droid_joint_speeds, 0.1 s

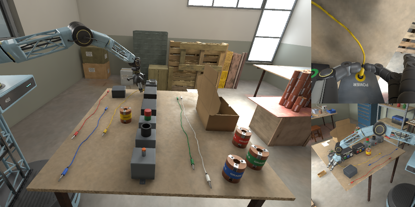R joints -23 69 13 55 -21 45 -44, 896 451 817, 21 7 -97, 10 99 9, 6, tips 0 -17 157, 30 115 165, 0 12 159, -30 115 165. Torso joints 523. Base. Camera 697 -836 1360, 23 86 -46, 97 -24 4

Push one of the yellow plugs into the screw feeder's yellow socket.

[0.01, -0.01, 0.01, 0.02, 0.00, -0.01, 0.00, 1.00, 0.000, 0.013, -0.011, 0.000, -0.022, 0.023, 0.000, -0.014, -0.022, 0.000, -0.049, 0.034, 0.000, 0.000, 0.000, 0.00]
